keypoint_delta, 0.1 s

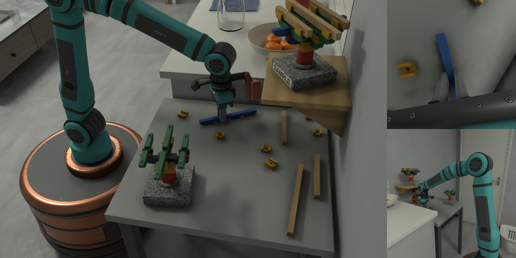R 46 785 1008, 0 100 0, -25 0 97, 13. Base. Camera 805, -4 64 77, 100 7 0

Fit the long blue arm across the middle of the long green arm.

R500491500496501513502501487
